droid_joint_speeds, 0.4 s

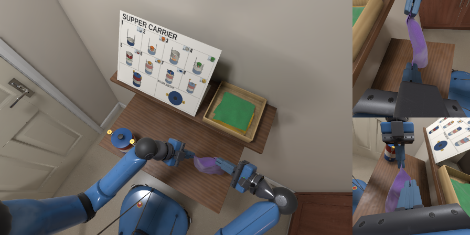R joints 21 6 114 68 -110 75, 471 -161 368, 21 85 -48, 82 11 55, 2. L joints -23 -3 122 25 -79 -63, 455 -47 313, 38 -62 -68, -91 -13 -39, 2. Torso joints 841. Base. Camera 293 -51 1037, 36 17 -92, 47 -88 2

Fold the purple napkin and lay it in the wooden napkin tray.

[-0.02, 0.00, 0.01, -0.02, -0.05, -0.02, 0.97, 0.23, 0.08, -0.36, 0.68, -0.05, -0.24, 0.97, 0.000, 0.000, 0.000, 0.000]
